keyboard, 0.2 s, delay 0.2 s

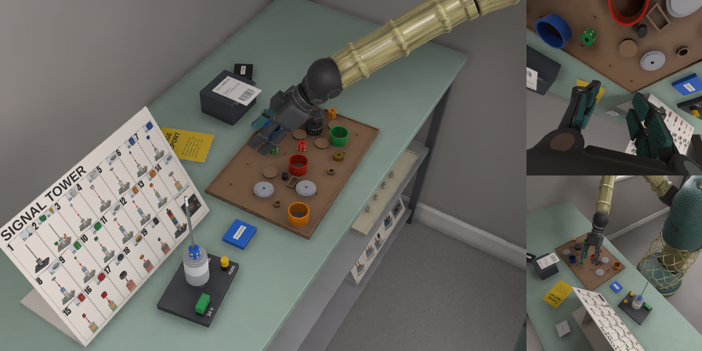R -7 988 1033, -60 79 6, -11 -1 -99, 55. Base. Camera 1122, 0 74 68, 100 0 0

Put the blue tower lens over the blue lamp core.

> d7 f7 w44 q3 z5
